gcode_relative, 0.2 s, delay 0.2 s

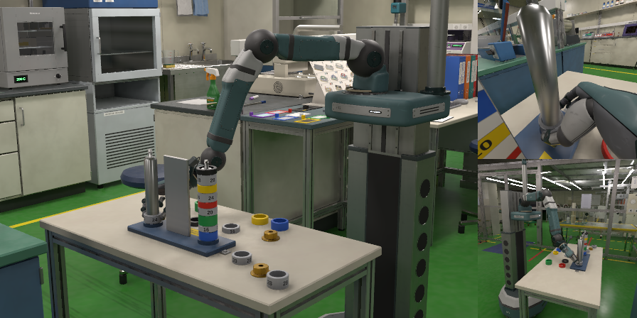R 686 -269 46, 66 25 -71, 35 -94 0, 29, tips 15 15 124, 15 73 125, 7 45 64. Base. Camera 1730 1159 593, -68 -70 -22, -72 70 -1

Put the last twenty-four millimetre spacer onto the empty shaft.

G91 G1 X-3.8 Y-1.5 Z2.7 A0.0 B0.0 C0.0 S28.1
M100 (thumb) 0.0 -9.1 1.0
M100 (index) -0.9 9.0 1.0
M100 (middle) 0.0 0.0 1.8
